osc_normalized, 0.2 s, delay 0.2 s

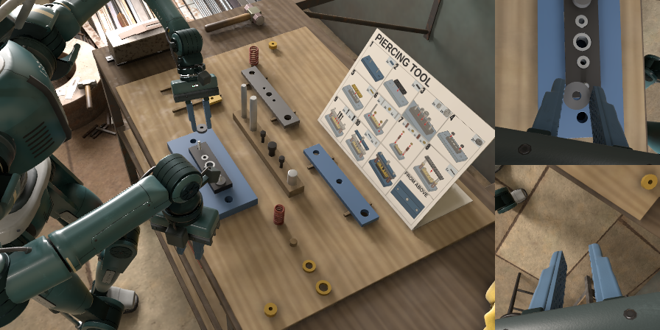R 464 -269 229, 1 -1 -100, 96 -26 1, 25. L 427 159 122, 16 -47 -87, -95 -31 -1, 27. Base. Camera 605 -768 1065, -4 65 -76, 100 6 -1

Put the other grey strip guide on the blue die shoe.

[0.000, 0.000, 0.000, 0.000, 0.000, 0.000, 0.55, -0.007, -0.003, -0.024, 0.000, 0.000, 0.000, 0.98, 0.000, 0.000, 0.000]
